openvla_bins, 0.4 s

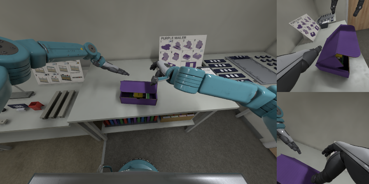R 71 -82 475, -37 28 89, 9 -94 34, 77, tips 15 3 124, 21 95 126, 5 96 125. L -148 -68 603, 8 86 50, -77 37 -52, 29, tips 55 -104 74, 26 -143 97, 4 -153 102. Base. Head 0 50. Camera 559, 0 -64 -77

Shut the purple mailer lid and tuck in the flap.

108 131 129 136 152 107 129 128 135 128 128 118 128 127 116 128 141 132 136 128 132 133 77 128 128 128 128 128 128 128 128 128 128 128 128 128 128
